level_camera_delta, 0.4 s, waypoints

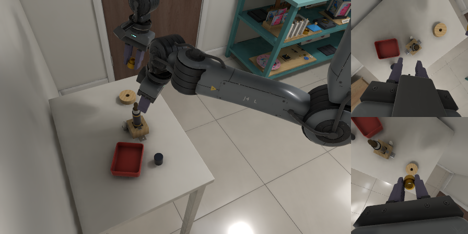R -115 536 678, -22 97 -10, -90 -16 42, 29. L -55 539 499, -28 95 12, 38 0 92, 36. Base. Camera 726, 4 77 64, 100 -6 0

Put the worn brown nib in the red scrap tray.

R495501526496512505471 L475506531500506501500 B500500500
